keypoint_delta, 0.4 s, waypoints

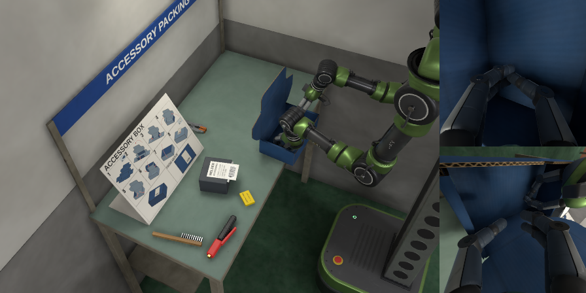R 259 1348 1304, -54 76 -37, -28 -57 -77, 22, tips 0 -19 145, 12 20 147, -12 21 147. L 184 1424 1204, -32 84 44, 68 53 -51, 0, tips 0 -1 143, 12 -5 148, -12 -8 146. Base. Camera 2259, -4 76 65, 100 5 0

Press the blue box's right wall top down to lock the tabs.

R503505506508518518490471465t500468500i500512500m500511500 L499508500504503497504503498t500501501i500507497m500506499 B500500500
